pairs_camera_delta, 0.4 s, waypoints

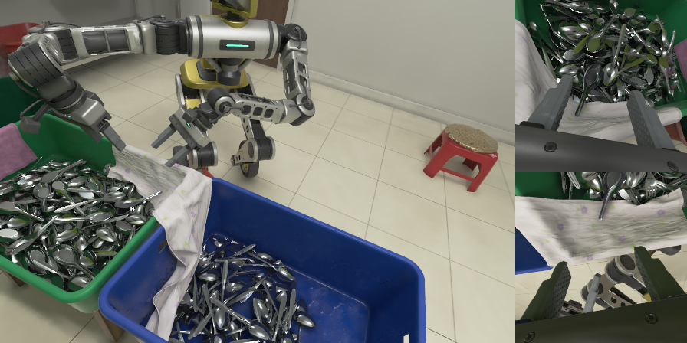R -354 -73 665, 16 54 83, -88 -30 37, 70. L -255 -49 763, -75 65 7, -62 -74 26, 60. Camera 1078, 13 -74 -66

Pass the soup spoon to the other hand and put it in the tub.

R: position x=+0 y=+0 z=+0 | L: position x=+35 y=-25 z=-14 rotation rx=+0.1 ry=+0.3 rz=+0.4 grip=-1
